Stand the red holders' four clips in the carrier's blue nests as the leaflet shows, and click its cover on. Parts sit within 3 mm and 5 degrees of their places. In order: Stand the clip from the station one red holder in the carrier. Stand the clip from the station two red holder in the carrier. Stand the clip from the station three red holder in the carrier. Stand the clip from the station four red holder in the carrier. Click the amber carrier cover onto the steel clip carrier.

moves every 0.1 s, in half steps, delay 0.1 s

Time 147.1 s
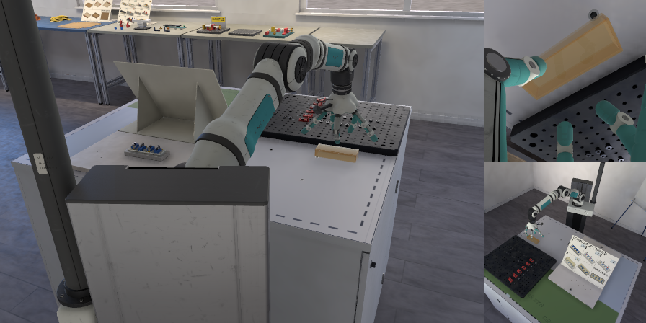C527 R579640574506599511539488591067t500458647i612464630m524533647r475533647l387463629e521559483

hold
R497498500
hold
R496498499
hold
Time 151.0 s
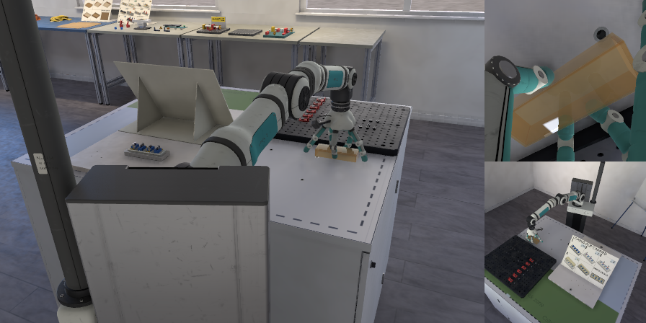C527 R577657575500600500542500591045t500469646i597468642m517525646r482525646l405469642e524578489

hold
R497494497
R497486497501500499500
R499474496503500497500m491482491r507483492l501500501
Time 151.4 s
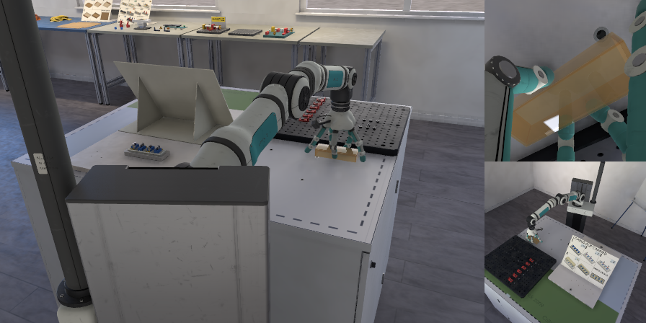C527 R577656575500600500542500591045t500469646i595470644m518525646r483525646l410471644e524578489

R499460496507500496500
R497448497509500494500
R486436497511500494500
R470430498517500495500
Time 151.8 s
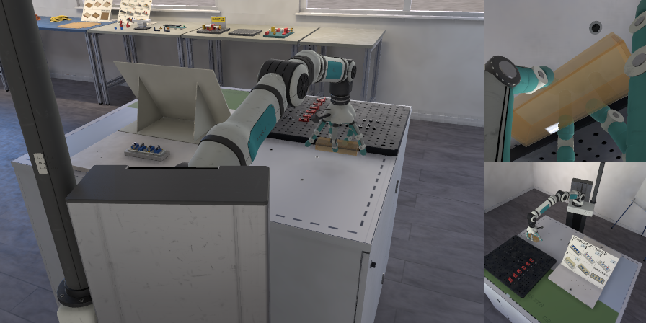C527 R577649575503600505542494590045t500469646i595470644m518525646r482525646l411471645e522568487

R445434498523500495500
R422448498526498495500
R405462497527498496500
R398472499527498499500m492482491r507483492
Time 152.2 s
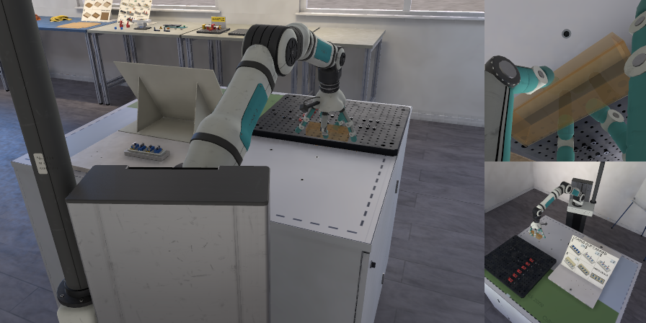C527 R566636576507598521541478589045t500469646i595470644m518525646r482525646l411471645e513547477

R397476500527498499500
R398476499527498499500
R398474499528498500500
R397476500528498500500
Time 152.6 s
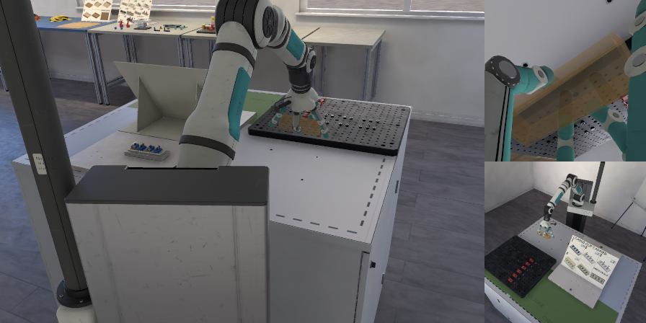C527 R544630577509591540540460582045t500469646i595470644m518525646r482525646l411471645e501531466

R397478500527498499500
R397478500524498499500m493481492r506483492
R397482500520498500500
R397486500514498500500
